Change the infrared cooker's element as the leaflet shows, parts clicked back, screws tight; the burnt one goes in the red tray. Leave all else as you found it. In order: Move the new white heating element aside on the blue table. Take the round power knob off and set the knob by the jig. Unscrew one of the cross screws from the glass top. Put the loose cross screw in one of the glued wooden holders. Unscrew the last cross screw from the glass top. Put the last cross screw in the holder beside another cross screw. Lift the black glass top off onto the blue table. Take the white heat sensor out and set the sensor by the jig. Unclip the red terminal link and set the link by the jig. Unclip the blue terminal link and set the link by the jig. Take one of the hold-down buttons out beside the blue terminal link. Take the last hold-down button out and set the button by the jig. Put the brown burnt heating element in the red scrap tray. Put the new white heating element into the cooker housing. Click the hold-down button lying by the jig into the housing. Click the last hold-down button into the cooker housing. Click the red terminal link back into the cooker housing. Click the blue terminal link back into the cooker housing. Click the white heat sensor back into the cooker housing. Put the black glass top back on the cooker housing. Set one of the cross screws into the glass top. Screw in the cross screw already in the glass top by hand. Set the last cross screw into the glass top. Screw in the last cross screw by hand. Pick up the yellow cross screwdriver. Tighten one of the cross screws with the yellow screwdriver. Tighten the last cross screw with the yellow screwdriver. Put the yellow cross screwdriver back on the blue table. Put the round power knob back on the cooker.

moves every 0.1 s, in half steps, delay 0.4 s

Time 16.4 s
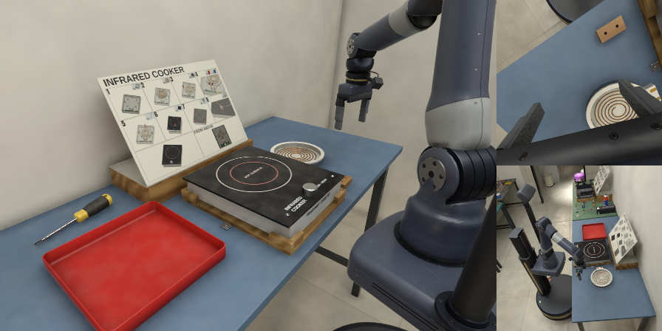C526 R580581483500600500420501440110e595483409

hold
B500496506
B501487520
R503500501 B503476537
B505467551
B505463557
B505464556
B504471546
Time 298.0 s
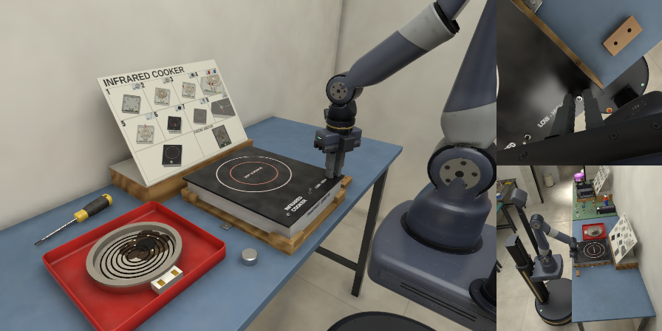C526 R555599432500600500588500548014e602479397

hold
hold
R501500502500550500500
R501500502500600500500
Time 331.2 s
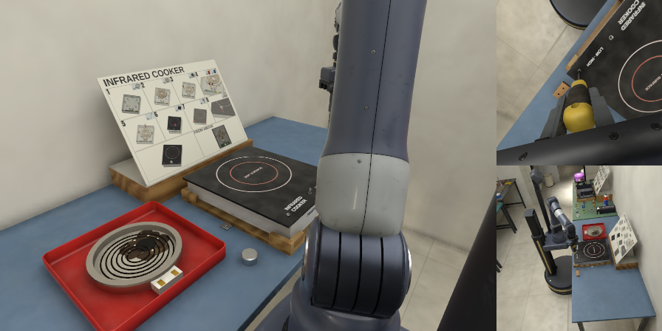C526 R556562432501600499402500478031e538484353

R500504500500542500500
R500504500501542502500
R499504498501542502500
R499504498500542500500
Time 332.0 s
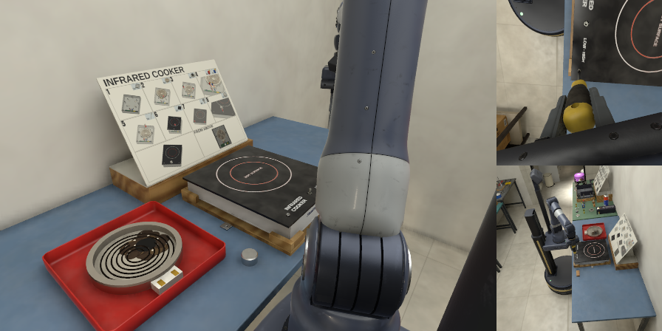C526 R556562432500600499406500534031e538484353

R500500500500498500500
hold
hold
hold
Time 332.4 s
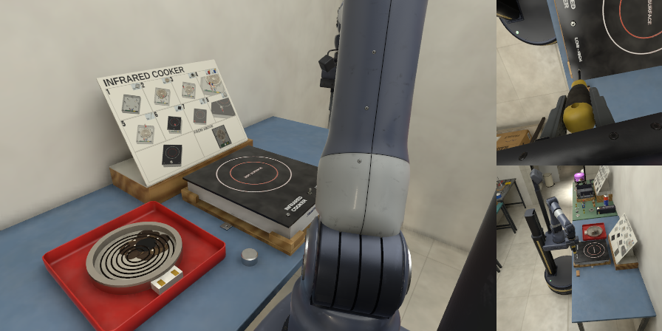C526 R557562432500600499419500558031e538484353

hold
R499490498
R499478498500492500500
R495464493500456500500
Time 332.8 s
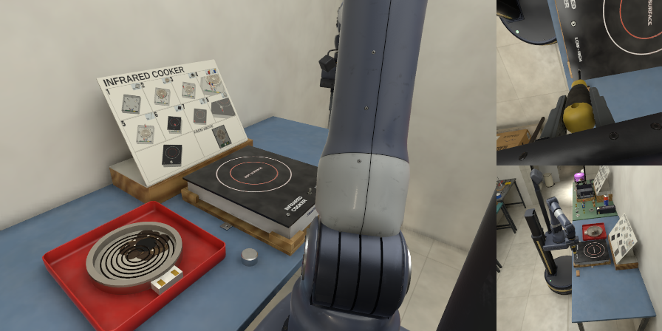C526 R557562432500600499416500555031e538484353

R488460485500416500500
R475474469500398500500
R464490454500396500500
R460498449501396502500
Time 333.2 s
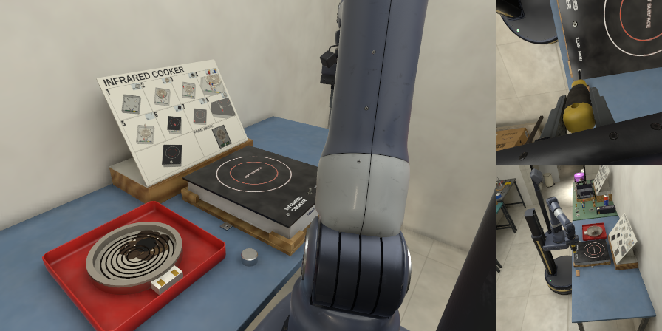C526 R556559432500600499413500549031e538484352

R460498447501396502500
R460500449500394500500
R460498449500394500500
R460498449498396501500
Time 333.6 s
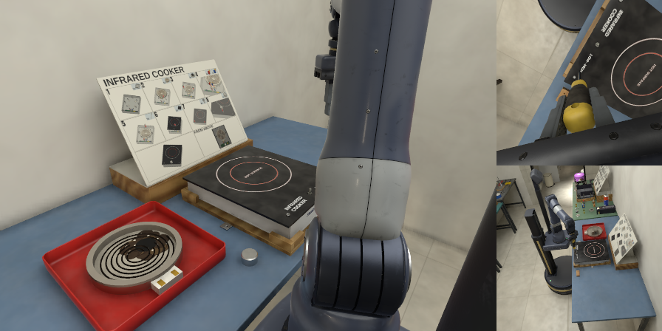C526 R550554425501600499403501476031e536481345

R460498449498396501500
R460500449500396500500
R460500449501396502500
R460500449501396502500
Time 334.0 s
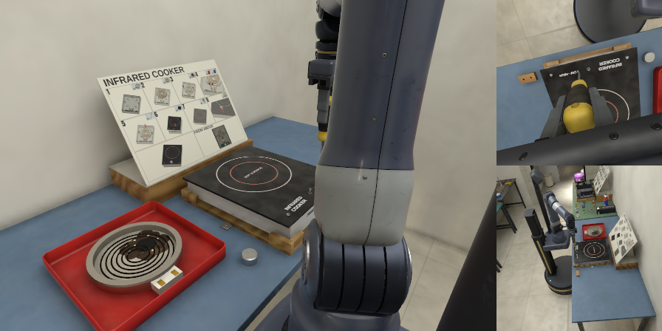C526 R541554413501600500450500413031e533479333

R461498451500396500500
R461498451500394500500
R461500451498394501500
R465508456498396501500
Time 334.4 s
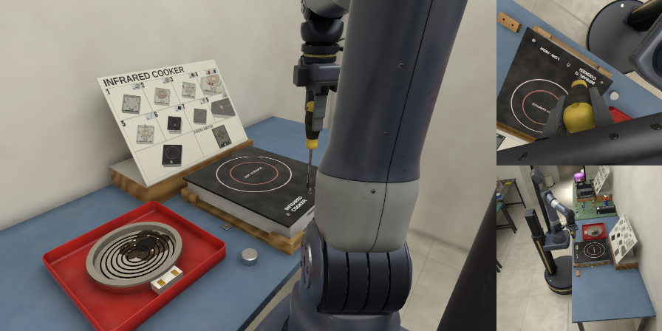C526 R533554402501600501527500404031e532478321

R471514464499402503500
R484510481501440502500
R495502493
hold
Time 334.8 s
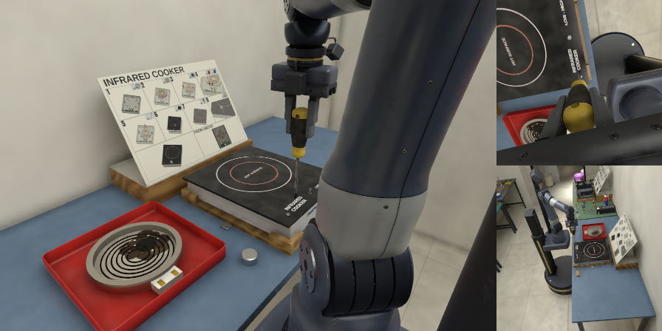C526 R524554392501600501588499452031e533479310

R501500502498500501500
hold
R500498500500500500500
hold
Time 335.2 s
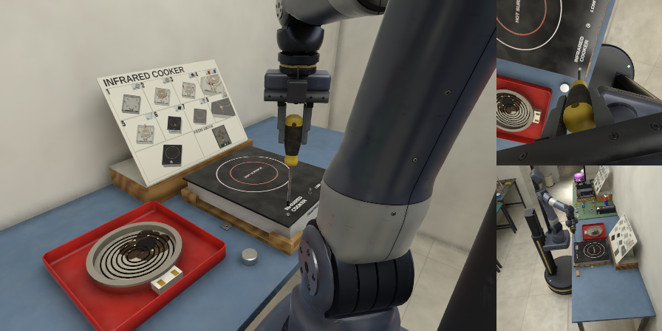C526 R521556388500600502599500487031e535480306

R500502500
R503510501
R503518501
R501518502
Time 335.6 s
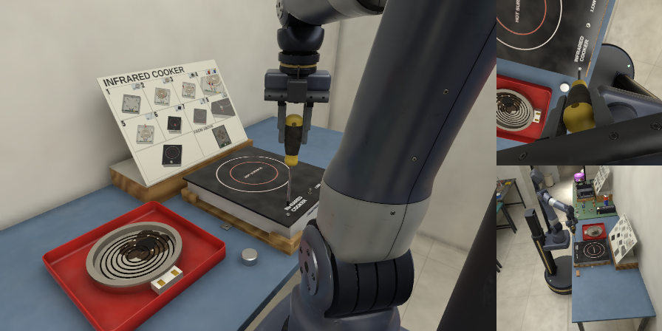C526 R521556388500600501599500487031e535480306

R501514502
R500514500
R500514500
R501508502
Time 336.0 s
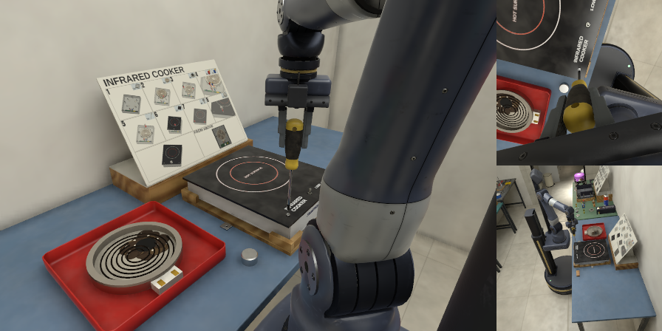C526 R521559388500600501599500487031e534480306

hold
hold
R500502500
hold
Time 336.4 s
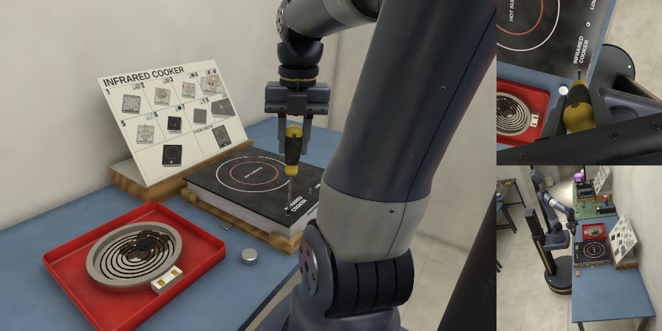C526 R521562388500600501599500487031e534480307

hold
R500504500
hold
hold
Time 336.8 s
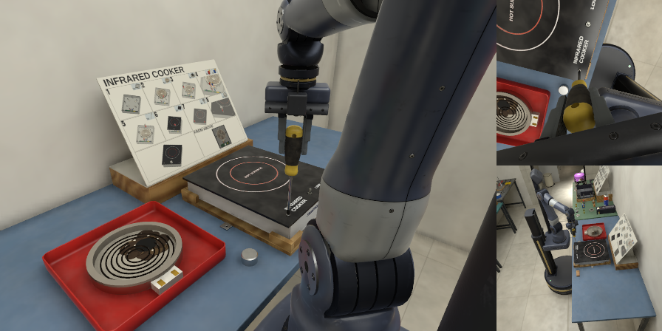C526 R521562388500600501599500487031e534480307

R501506502500546500500
R498506501500592500500
R498506501499606498500
R499506503499608498500
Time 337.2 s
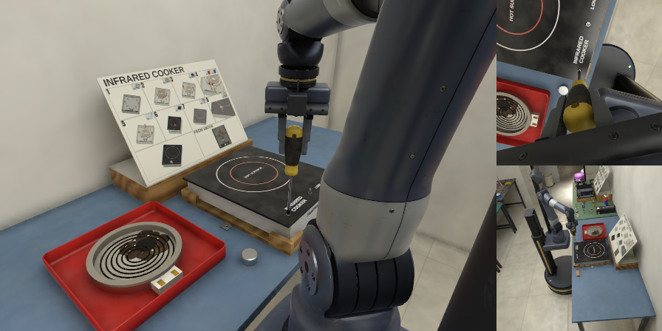C526 R521562388500600501599500487031e534480307

R501506502500612500500
R501506502500612500500
R501506502500614500500
R501506502500608500500
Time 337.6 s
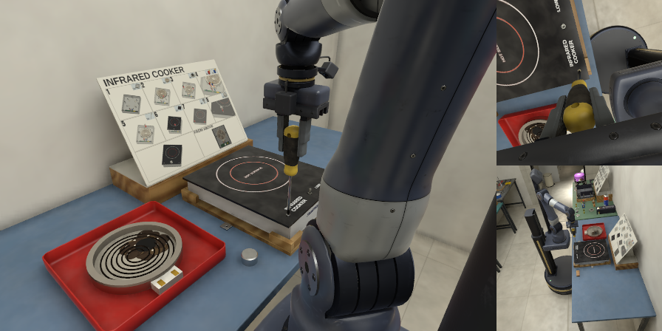C526 R521562388501600501573500431031e534480308

R501506502500582500500
R501506502500556500500
R501506502500544500500
R501506502500542500500
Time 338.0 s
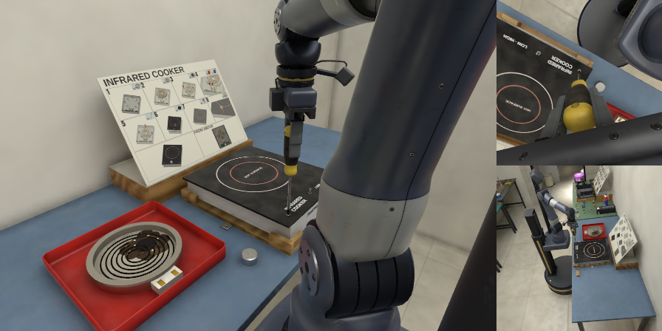C526 R521562388501600500500500400031e534479308

R501506502500542500500
R500506500500542500500
R500506500500544500500
R501506502500544500500
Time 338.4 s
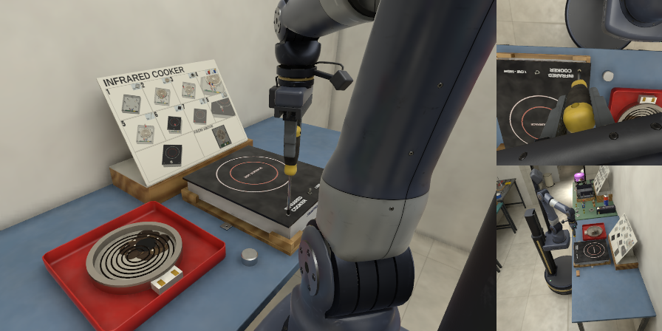C526 R521562388501600500462500407031e534479309

R501506502498544501500
R501506502498544501500
R500500500500500500500
R500500500
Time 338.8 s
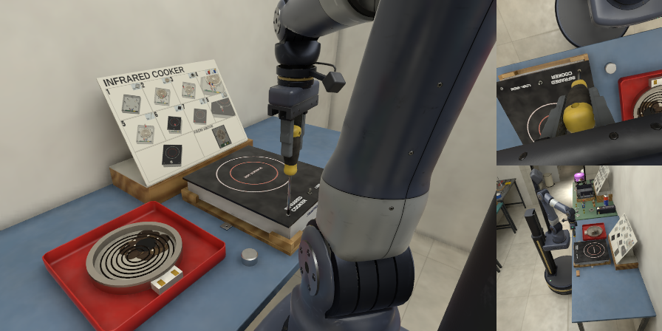C526 R521562388501600499439500421031e534479309

hold
hold
hold
R501498502
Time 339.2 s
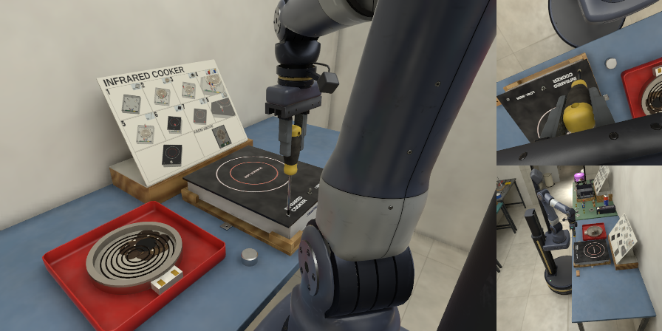C526 R521562389501600499432500427031e534479310

R500490500
R496480500500502500500
R470472499500510500500
R439470498500520500500
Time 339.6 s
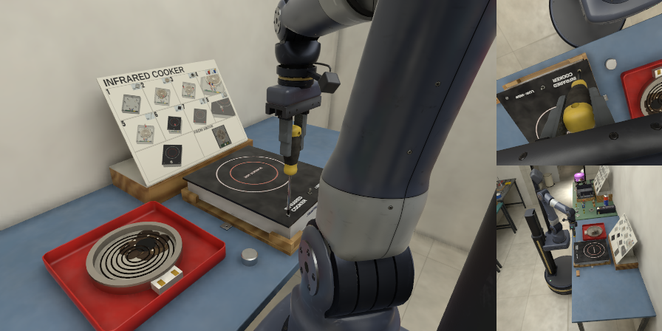C526 R521562389501600499431500427031e534479310

R414482495500524500500
R401494494500526500500
R395498495499526503500
R394500493499526503500
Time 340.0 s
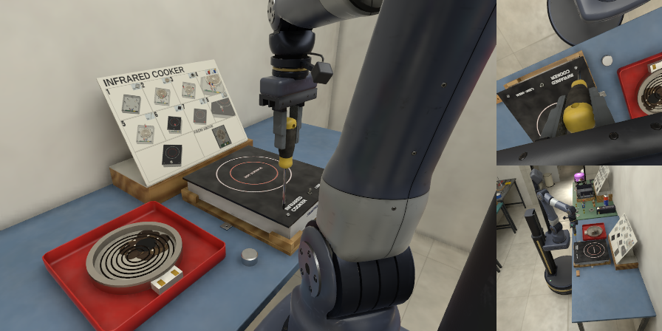C526 R516557389501600499428500431031e535479309

R396500492501524502500
R395500495501524502500
R393500495499526503500
R395502495498526501500
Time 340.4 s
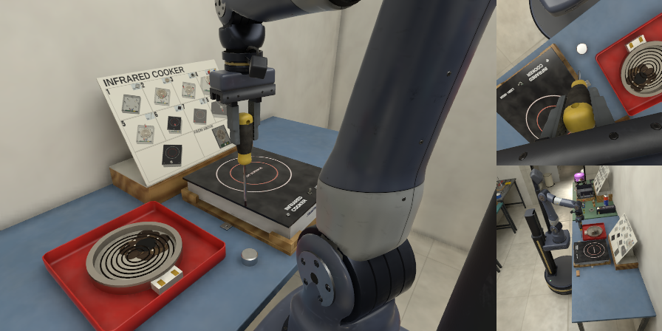C526 R495555388501600499416501446031e535479316

R395500495500526500500
R395500495501526502500
R392500493501526502500
R395500495501524502500
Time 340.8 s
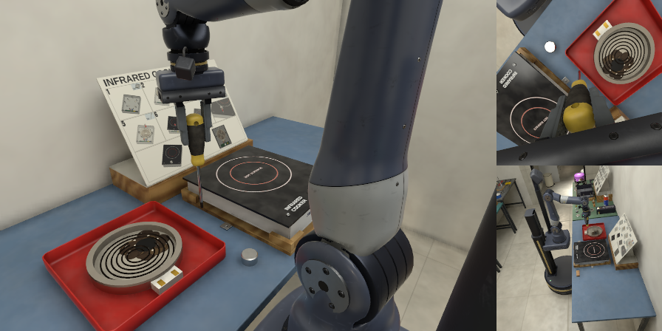C526 R471555386501600499407500463031e529478326

R396500494501524502500
R397500496501526502500
R397500496500526500500
R395500495500524500500
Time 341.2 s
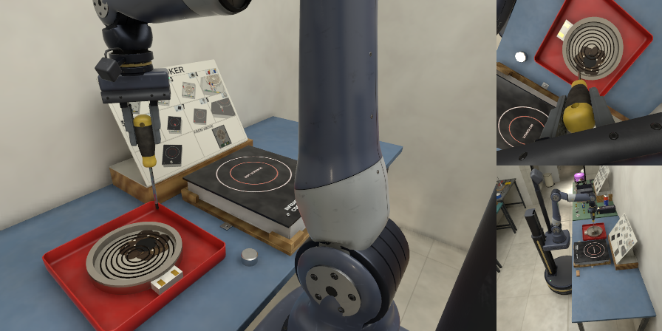C526 R448555385501600499402501482031e516481335

R395500495501524502500
R398500493501524502500
R398500493501524502500
R397502496501526502500
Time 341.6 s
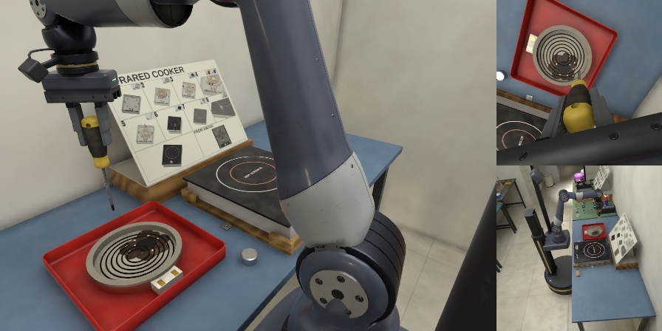C526 R425555384501600500400501501031e500486342

R404510497501526502500
R416522499500524500500
R435548504501524502500
R452574508501524502500
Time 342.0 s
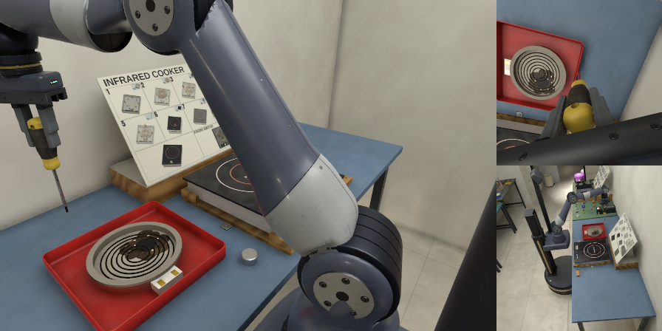C526 R401556383501600500402501520031e480498347

R464586512501526502500
R469588514500524500500
R484554509500514500500
R497518503
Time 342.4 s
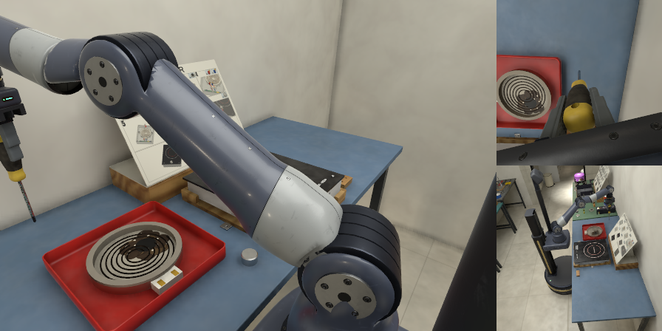C526 R384564383501600500408500538031e462517351

hold
hold
hold
hold
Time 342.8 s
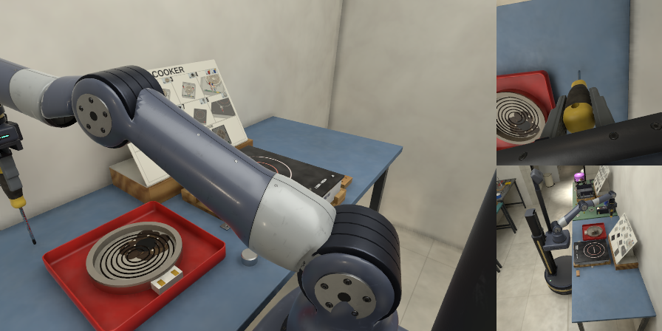C526 R379579385501600500414501551031e456528353

R504496500
R507496502
hold
hold
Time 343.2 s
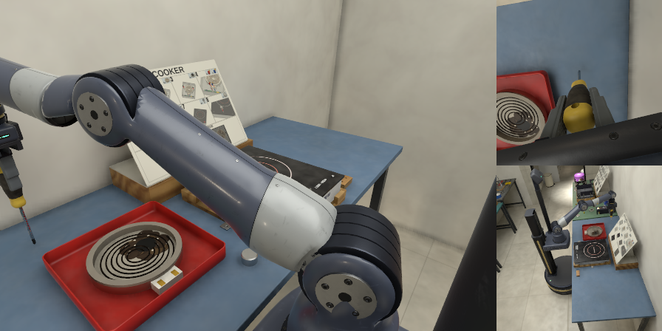C526 R379579385501600500414500551031e456528353

hold
R502506499501500502507
R506514504
R519512525
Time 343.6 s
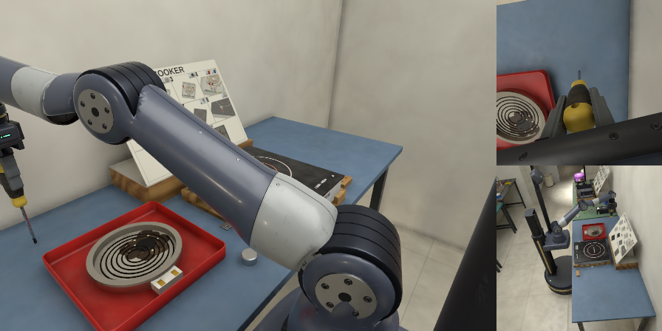C526 R379579385501600500414500551031e457527353

R531508550
R537512561
R537520561
R536532559
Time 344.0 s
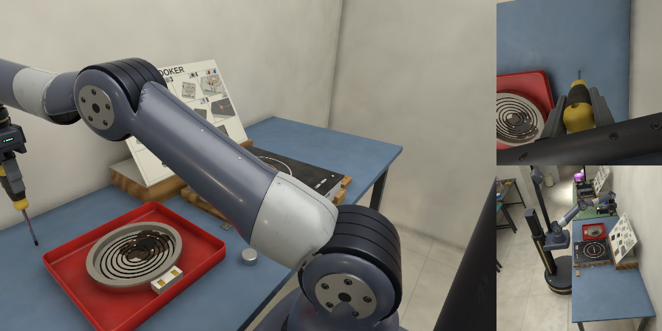C526 R380581386500600500414500550032e458526353

R533540556501500497507
R531548550
R529554546
R529552545
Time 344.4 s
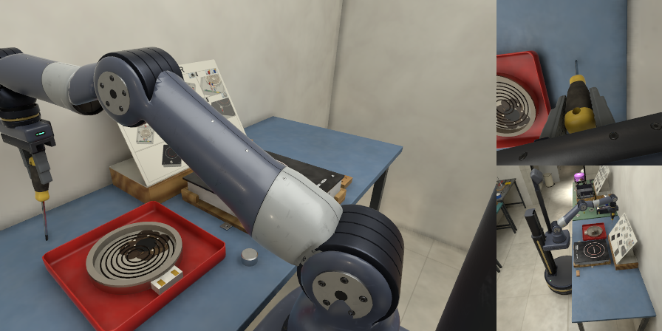C526 R387582399499600500414499550032e462523358

R527552541
R523554536
R521556532
R519562527
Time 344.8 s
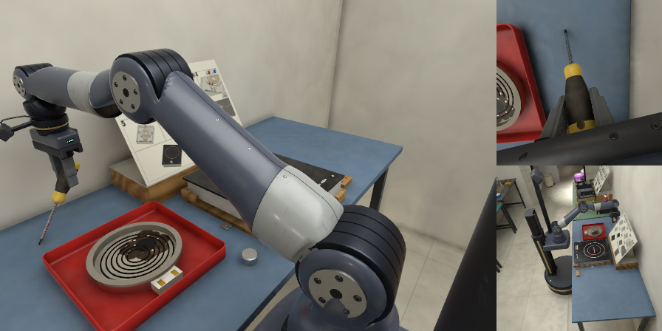C526 R393592410500600499414500550032e464524364

R516562524
R511558517
R509548512
R507534506
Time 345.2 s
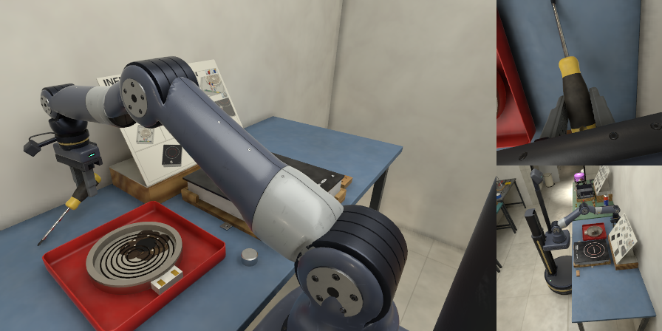C526 R398604417500600499414500550032e465527369

R503520503500502500518
hold
R502502499
R502498499
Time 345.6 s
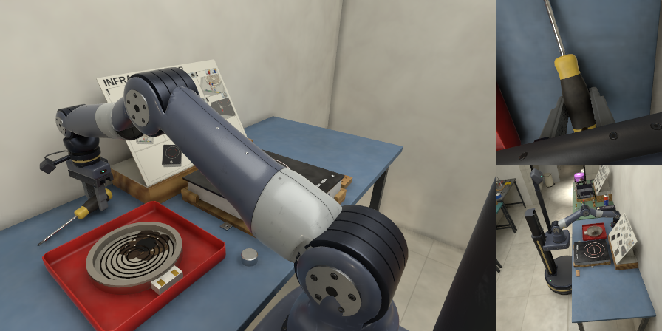C526 R400616421500600500414500550032e465532372

hold
hold
hold
hold
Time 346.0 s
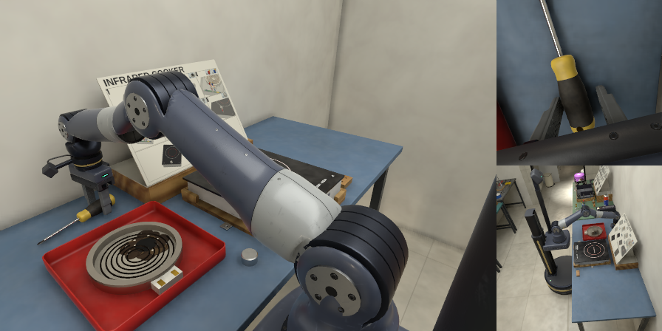C526 R400618421500600499414500551050e464533373

hold
R501498497
hold
hold
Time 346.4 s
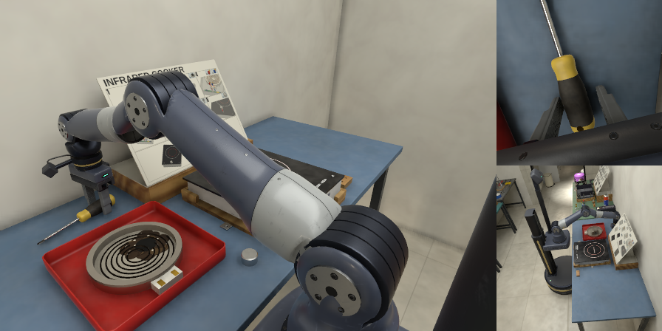C526 R400618421500600499414500551050e464533373

hold
R502454499500486500500
R502408499501474502500
R505392496501472502500
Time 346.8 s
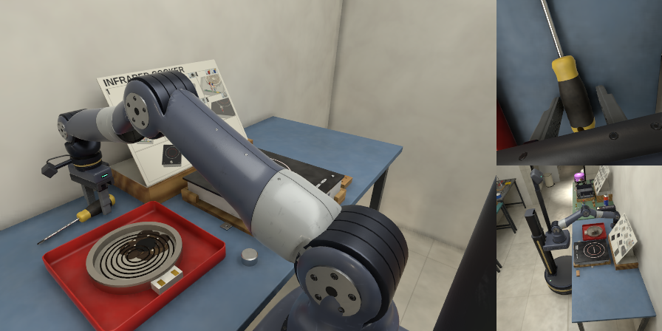C526 R400618421500600499414500551050e464533372

R515406490500472500500
R535432475500472500500
R557458458500472500500
R574480443500472500500
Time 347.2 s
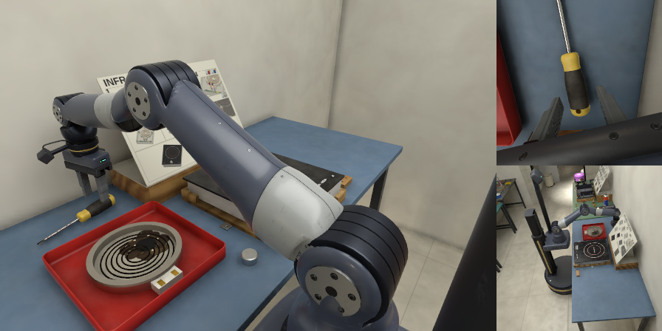C526 R400606420499600500408499540050e466529371

R584494434499472498500
R588498435499470498500
R590500439500470500500
R593498442500472500500
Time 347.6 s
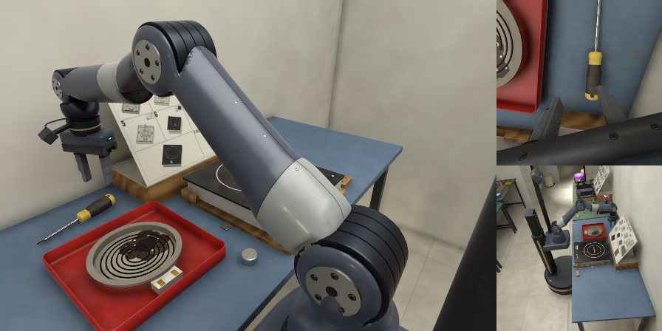C526 R409593414499600500402499520050e473515366

R595498447499474498500
R600498454499472498500
R600498460498472501500
R602498464498472501500
